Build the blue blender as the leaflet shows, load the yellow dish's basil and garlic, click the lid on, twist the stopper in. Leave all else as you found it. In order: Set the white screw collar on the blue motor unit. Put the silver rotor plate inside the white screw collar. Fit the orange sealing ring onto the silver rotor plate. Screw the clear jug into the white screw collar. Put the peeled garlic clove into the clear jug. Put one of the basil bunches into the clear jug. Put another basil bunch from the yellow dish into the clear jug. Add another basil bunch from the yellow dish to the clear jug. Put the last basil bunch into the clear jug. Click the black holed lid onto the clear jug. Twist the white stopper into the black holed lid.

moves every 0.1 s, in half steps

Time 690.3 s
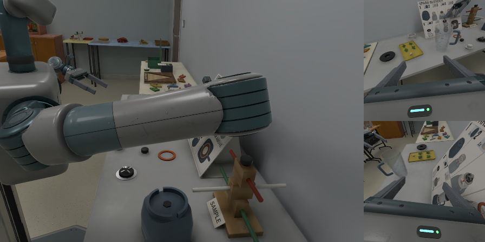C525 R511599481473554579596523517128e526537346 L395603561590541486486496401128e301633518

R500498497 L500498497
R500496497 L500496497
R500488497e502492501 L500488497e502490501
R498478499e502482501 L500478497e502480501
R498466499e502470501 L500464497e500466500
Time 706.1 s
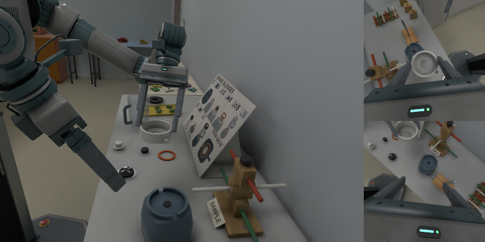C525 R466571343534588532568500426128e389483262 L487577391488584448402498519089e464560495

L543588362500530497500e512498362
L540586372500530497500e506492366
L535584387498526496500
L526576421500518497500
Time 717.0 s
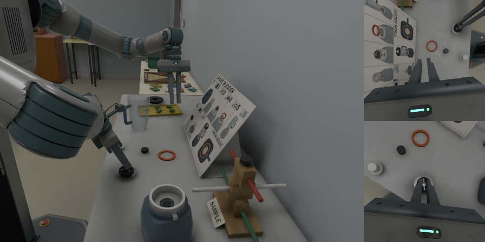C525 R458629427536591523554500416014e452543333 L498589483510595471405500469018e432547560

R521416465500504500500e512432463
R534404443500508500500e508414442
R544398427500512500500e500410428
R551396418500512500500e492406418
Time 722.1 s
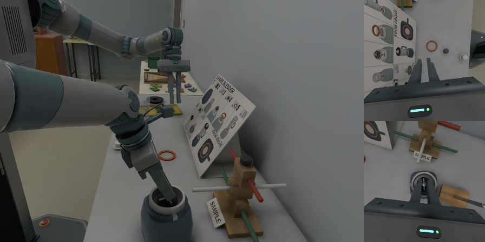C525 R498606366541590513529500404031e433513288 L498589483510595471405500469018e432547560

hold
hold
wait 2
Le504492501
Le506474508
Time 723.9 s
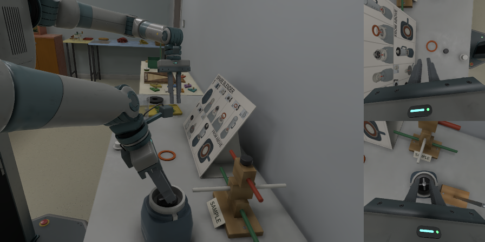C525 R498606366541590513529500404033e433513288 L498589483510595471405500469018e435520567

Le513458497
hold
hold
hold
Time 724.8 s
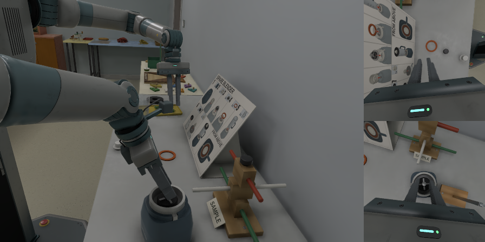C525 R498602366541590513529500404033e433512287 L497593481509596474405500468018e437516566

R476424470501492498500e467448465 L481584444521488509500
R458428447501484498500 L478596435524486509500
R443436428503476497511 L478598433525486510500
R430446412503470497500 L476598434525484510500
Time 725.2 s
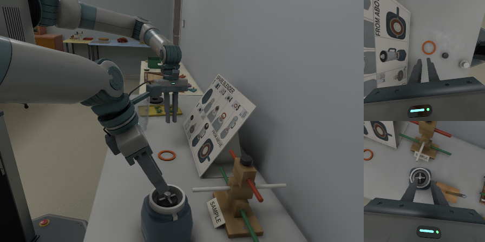C525 R492591357540590517538500408044e424504279 L494608471505599487408499460018e448523555

R423452404504468495500 L479596437525486510500
R420454401504468495500e359472416 L480594445522488508500
R420454401504468495500 L484590456516490505500
R419452403503466497500 L489572473
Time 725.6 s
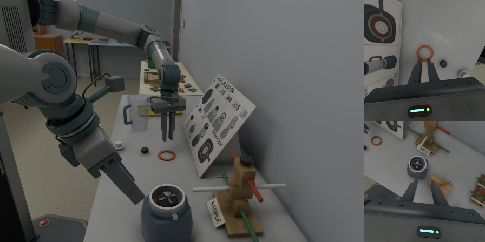C525 R479584341539588526554501416044e401499264 L491623463500600499411500454018e458531540

R418454405503466497500 L492552488
R419452406503466497500 L497528497
R421454407503468497500 L499514502
R435460421501472496500 L499506502500500500500
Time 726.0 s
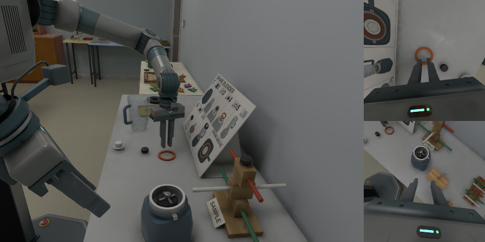C525 R467576325535587534568501427044e376499256 L491629462500600500412500453018e459535537

R450470441500478497500
R470482468
R486492486500494500500
hold
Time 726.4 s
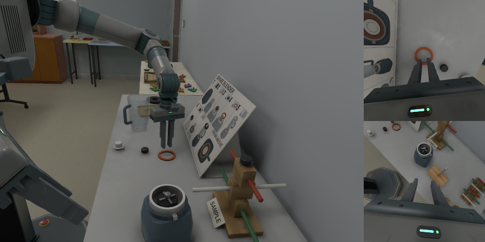C525 R462574319534587537574500432044e365501255 L491629462500600500412500453018e459536536

hold
hold
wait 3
R499496504 L499498504
hold
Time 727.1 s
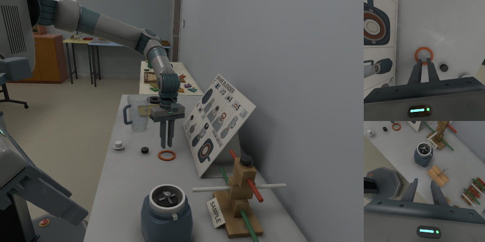C525 R462574319534587537574500432044e365501254 L491629462500600500412500453018e459536537

hold
hold
hold
L501510498
L504524495
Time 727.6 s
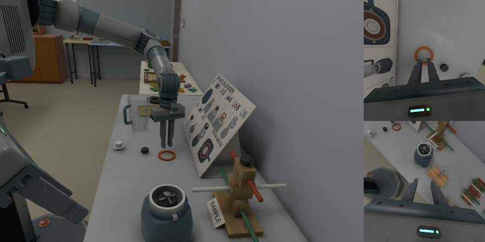C525 R462573320534587537574500432044e365501255 L491629462500600500412500453018e459536537

L505538491
L504544493
L502538494
L501528498
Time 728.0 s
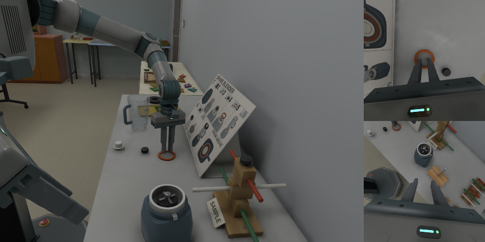C525 R462574320534587537574500432044e365501255 L492636460500600500412500453018e459539534

L500516500
hold
hold
hold
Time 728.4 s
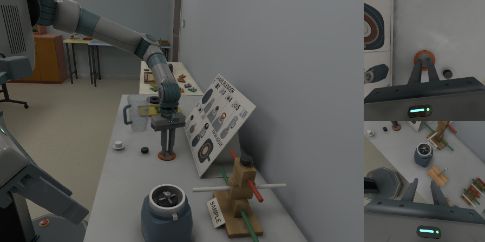C525 R462573320534587537574500432044e365501255 L492638460500600500412500453018e459540533

hold
L499500502
L499504502
L499508502
L497510500
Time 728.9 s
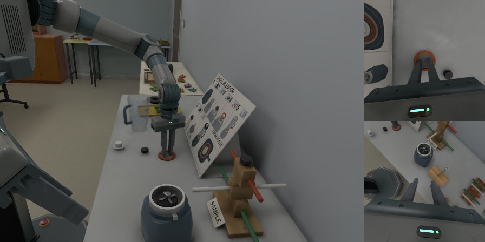C525 R462573320534587537574500432044e365501255 L492639460500600500412500453018e459541533

L497510500
L497504500
L499498502500500500514
hold
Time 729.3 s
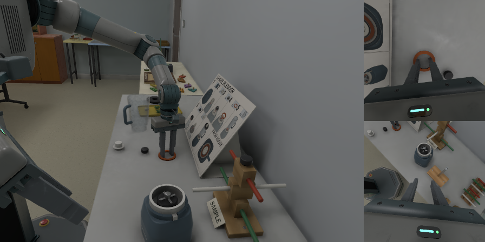C525 R462573320534587537574500432044e365501255 L492639460500600500412500453030e459541533

hold
hold
hold
hold
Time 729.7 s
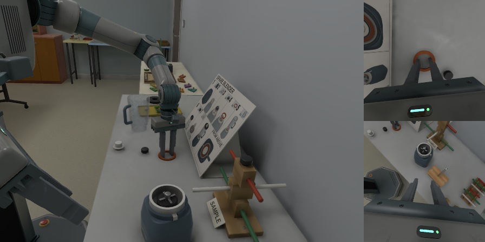C525 R462574320534587537574500432044e365501255 L492639460500600500412500453030e459541533

L499486502
L498472499
L499454489
L499444476
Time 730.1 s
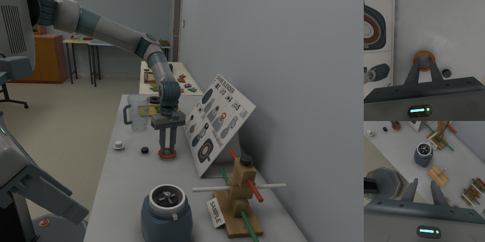C525 R462573320534587537574500432044e365501255 L492635459500600500412500453030e459540533

L501442454
L503442436
L503446420
L502446412
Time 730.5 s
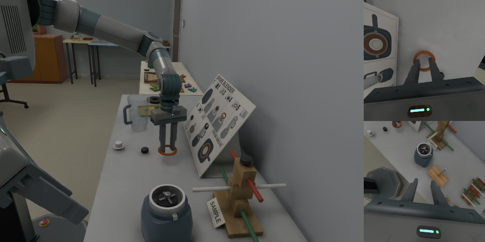C525 R462573320534587537574500432044e365501255 L493626449500600500412500453030e464537528

L503446404
L503446404
L504444403
L504444403e537478414
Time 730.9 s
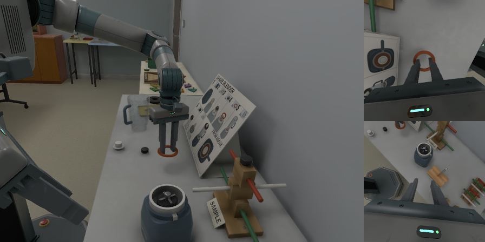C525 R462574320534587537574500432044e365501255 L493617433500600500412500453030e470535516

L502446403e534476414
L503446404
L502448406
L503448407
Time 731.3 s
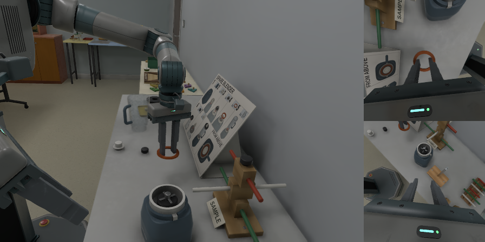C525 R462574320534587537574500432044e365501255 L494609417500600500412500453030e475531502

L502452412
L503454414
L503458417
L503462420
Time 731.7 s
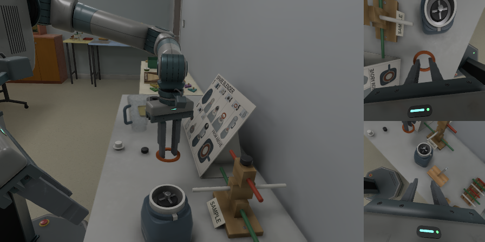C525 R462574320534587537574500432044e365501255 L495603405500600500412500453030e478528488

L504462416
L503460404
L503460389
L504464374
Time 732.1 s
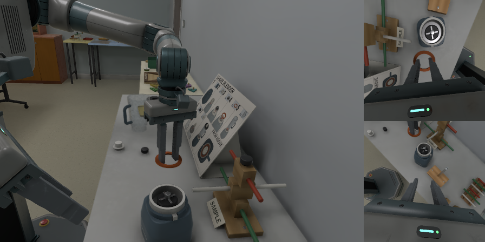C525 R462573320534587537574500432044e365501255 L496596387499600500412500453030e479525473

L504476374
L503488386
L502504412
L502516437
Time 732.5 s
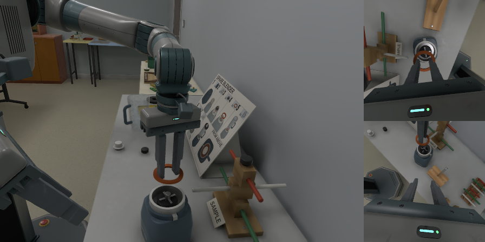C525 R462574319534587537574500432044e365501255 L497595369499600501412500453030e476523453

L501526464
L500534482
L499530494
L498522499
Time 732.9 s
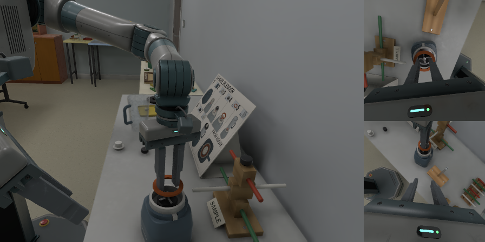C525 R462573320534587537574500432044e365501255 L497600365500600500412500453030e474525447

L499512502
hold
L497502503
hold
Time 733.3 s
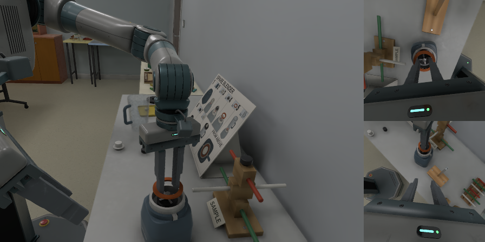C525 R462573320534587537574500432044e365501255 L497601365500600500412500453030e473526447

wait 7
L497500503
L497504503
L497510503
L497512503
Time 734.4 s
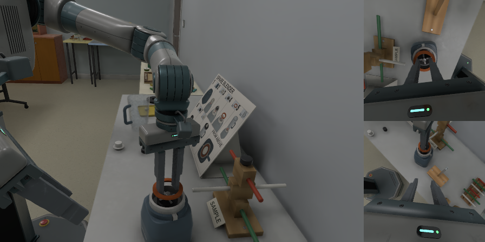C525 R462574320534587537574500432044e365501255 L497602366500600500412500453030e473527447

L497514503
L497512503
L497512503
L499512502
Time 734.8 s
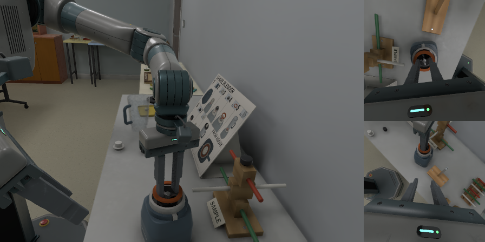C525 R462574320534587537574500432044e365501255 L497605366500600500412500453030e473528447

L499514502
L499514502
L496514502
L497510503
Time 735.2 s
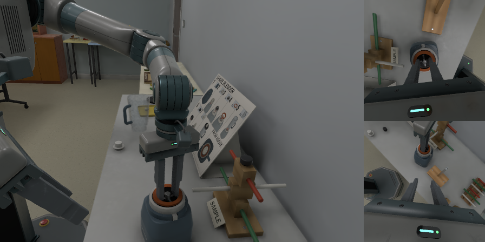C525 R462574320534587537574500432044e365501255 L497607366500600500412500453030e473529447

hold
hold
hold
hold
L499498502500500500490
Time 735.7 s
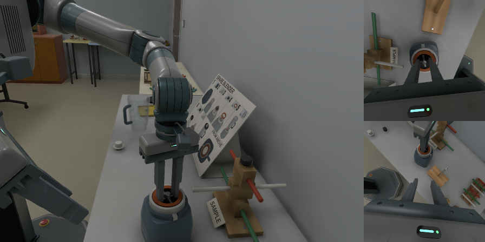C525 R462573320534587537574500432044e365501255 L497608366500600500412500453030e472530447

L499498502500500500490
L497498500500500500504
hold
L497498503
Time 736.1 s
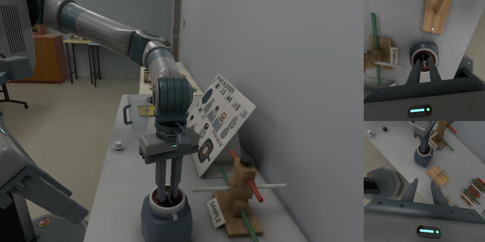C525 R462574320534587537574500432044e365501255 L497608365500600500412500453024e472530447

hold
hold
hold
L497498503500500500493
hold
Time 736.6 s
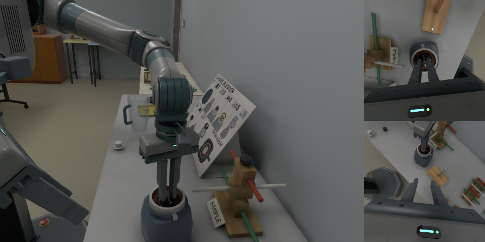C525 R462574320534587537574500432044e365501255 L497608366500600500412500453017e472530447

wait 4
L499476502
L497454503
L495430516
L487422538
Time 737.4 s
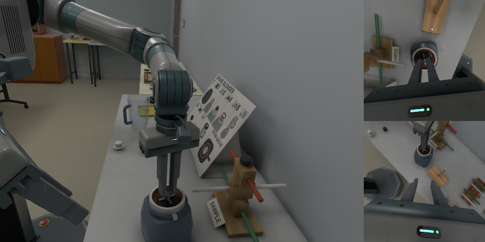C525 R462574319534587537574500432044e365501255 L497603366500600500412500453017e473527448

L478432578
L467452613
L460470641
L453480655499500502540
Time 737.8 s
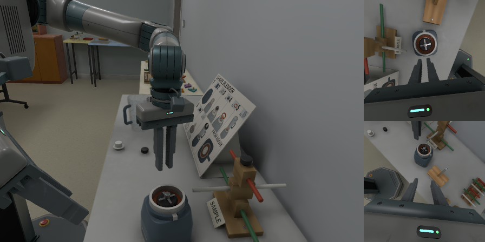C525 R462573320534587537574500432044e365501255 L493594380501600500412501453017e478523465

L451484661499500502540
L448484664500500503540
L450486666502500501540
L450486666502500501540
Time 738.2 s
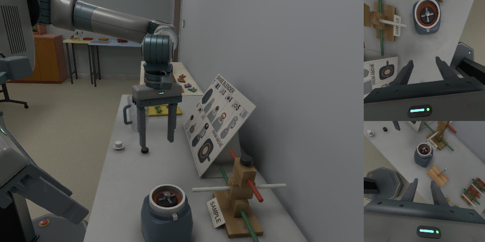C525 R462573320534587537574500432044e365501255 L486591403501600499412500453077e479523492

L449486667502500501533
L449486667
L449486667
L450486666
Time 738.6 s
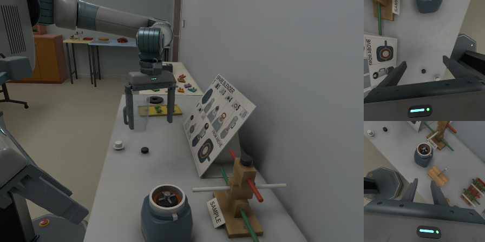C525 R462573320534587537574500432044e365501255 L478589432501600499412501453124e472521518

L450486666
L451486664
L451486664e399474652
L451486664e387470645
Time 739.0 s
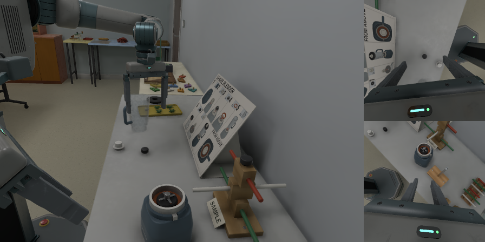C525 R462573320534587537574500432044e365501255 L470587459501600499411500453124e459519544

L461488665e376470636
L470488667e364468629
L474490667
L473488669
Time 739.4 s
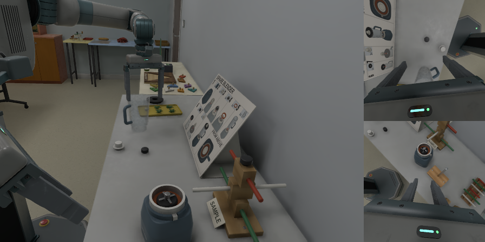C525 R462573320534587537574500432044e365501255 L465585485501600499412500453124e437513566

L465488670
L454488664
L440496640
L437508606
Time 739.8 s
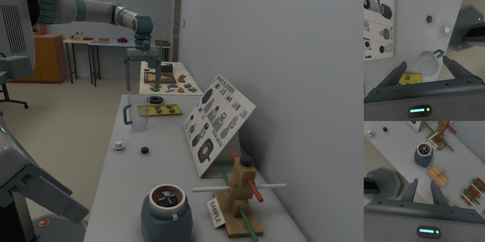C525 R462573320534587537574500432044e365501255 L459584511500600499412500453124e409508581

L451520563
L472526531
L488522511
L497514503
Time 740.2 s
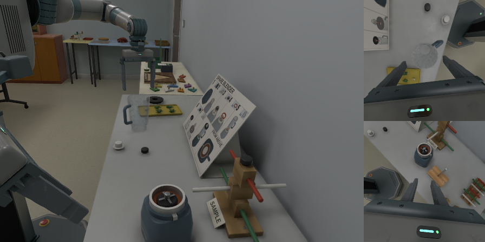C525 R462573320534587537574500432044e366501255 L453587519500600499411500453124e399506584

L497506500
hold
hold
hold
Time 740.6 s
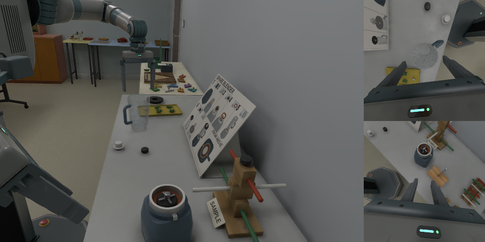C525 R462573320534587537574500432044e366501255 L453588520500600500412500453124e399506584

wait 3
L498498499
hold
hold
L498510496
L498522493
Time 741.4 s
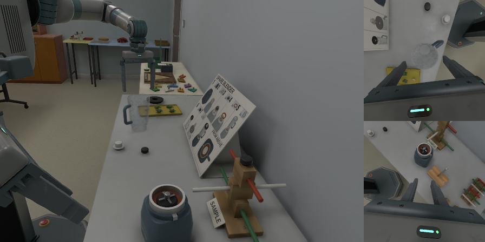C525 R462573320534587537574500432044e366501255 L453588519500600500412500453124e399506584

L499534492
L501540493
L499542494
L498542499
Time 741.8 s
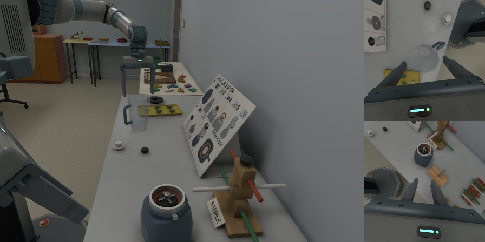C525 R462573320534587537574500432044e366501255 L453594518500600500412500453124e402508583

L498534499500500500500
L497524500
L498512499
hold
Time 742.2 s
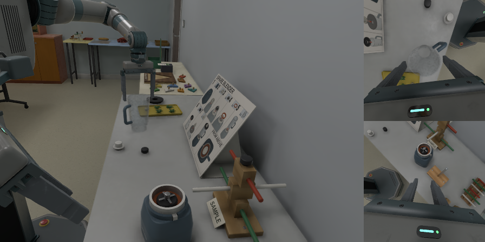C525 R462573320534587537574500432044e366501255 L453599518500600500412500453124e403509583

hold
L497500500500500500477
hold
hold
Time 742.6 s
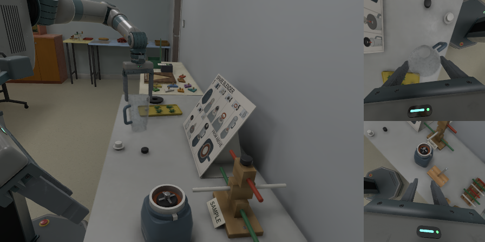C525 R462573320534587537574500432044e366501255 L453599518500600500412500453106e403509583

hold
hold
L497500500500500500493
L497500500500500500504
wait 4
L497482500
L503464497
L520440482500494500500
L538426459500490500500
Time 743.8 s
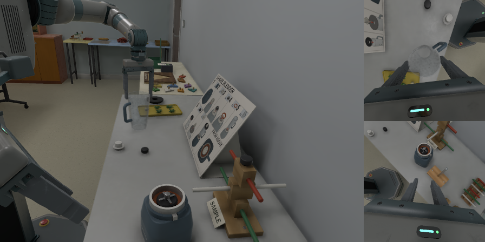C525 R462573320534587537574500432044e366501255 L454595517500600500412500453106e403509583

L551412425500482500500e592500469
L555406395500476500500e623504451
L550400373501472498500e643496436
L541398361500470497500e647488424
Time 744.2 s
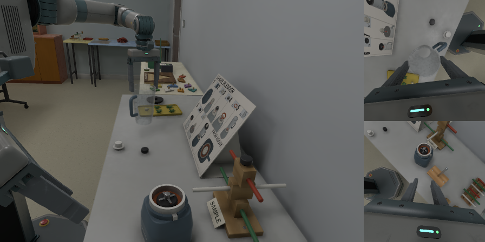C525 R462573320534587537574500432044e366501255 L462581503499600500418499443106e420509576

L527402357500470497500
L515410358498470499500
L510420358500472500500
L513432361500470500500
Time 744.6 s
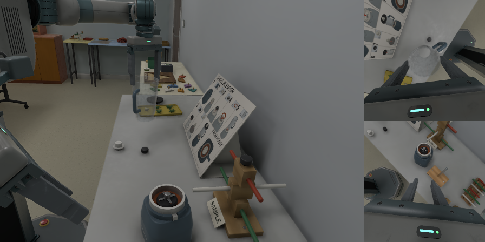C525 R462573320534587537574500432044e365502255 L466567480500600500429500430106e443506561

L522442356498470499500
L532450350498470499500
L539460341498470499500e607472350
L541472340498470499500e595476345
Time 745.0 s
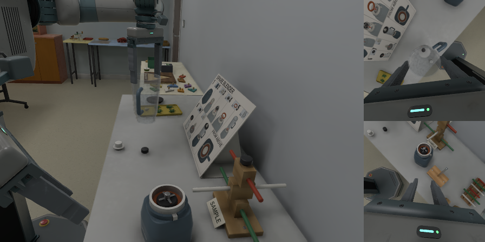C525 R462573320534587537574500432044e365502255 L471559456500600501442500419106e463502539

L543484339498470499500e582480342
L543490339498470499500
L545496340498470499500
L545498340498470499500
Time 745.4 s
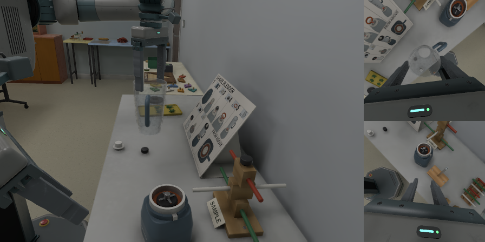C525 R462574320534587537574500432044e365501255 L479557430500600501457501410106e475499513

L546498339498470499500
L546498339498472499500
L546496339498472499500
L546496339497470497500
